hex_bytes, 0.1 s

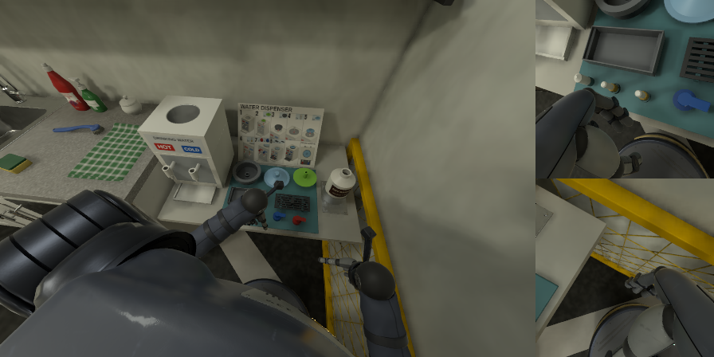R 222 643 122, -49 81 32, 85 53 -4, 96, tips 15 -12 123, 21 106 124, 4 106 125, -13 107 122, -28 104 102. L -26 659 263, 31 90 -30, 60 -43 -67, 35, tips 15 -22 124, 24 -71 125, 6 -71 125, -10 -40 66, -21 -39 59. Base. Head 28 54. Camera 764, 0 81 59, 100 0 0

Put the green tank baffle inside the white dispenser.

8008008008008008000008008008008008008008008008008008008008008008008DD7F17A983D7918BFAC28007AE7F08008277F07F381F7F1800800800800800800800800800800800
